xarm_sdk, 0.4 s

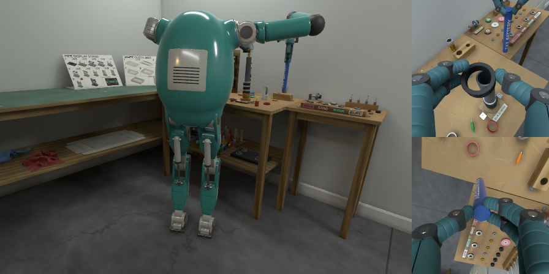R 327 -498 1060, -1 0 -100, 98 -18 -1, 12, tips 0 -16 144, 12 11 145, -12 15 146. L 349 -243 1117, 26 -80 -54, -96 -19 -19, 35, tips 0 26 145, 12 -22 145, -12 -31 147. Base. Camera -1294 -278 1074, 93 16 -32, 18 -98 3
right.set_servo_cartesian([326.9, -497.7, 1060.1, -179.7, 0.2, 79.7])
right.set_gripper_position(79)
right.move_thumb(0.0, -15.7, 144.4)
right.move_index(11.5, 11.2, 145.5)
right.move_middle(-11.5, 14.9, 145.9)
left.set_servo_cartesian([349.3, -243.3, 1116.9, -161.2, -54.9, -94.4])
left.set_gripper_position(237)
left.move_thumb(0.0, 26.0, 145.1)
left.move_index(11.5, -22.0, 145.1)
left.move_middle(-11.5, -30.5, 146.8)
base.move(0.0, 0.0, 0.0)

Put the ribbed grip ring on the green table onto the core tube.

right.set_servo_cartesian([327.1, -497.5, 1060.5, -179.7, 0.1, 79.7])
right.set_gripper_position(0)
right.move_thumb(0.0, 16.1, 125.6)
right.move_index(11.5, -11.0, 134.4)
right.move_middle(-11.5, -15.3, 129.8)
left.set_servo_cartesian([344.7, -271.1, 1103.2, -161.0, -55.1, -94.5])
left.set_gripper_position(136)
left.move_thumb(0.0, 19.8, 143.5)
left.move_index(11.5, -21.7, 145.0)
left.move_middle(-11.5, -21.5, 144.9)
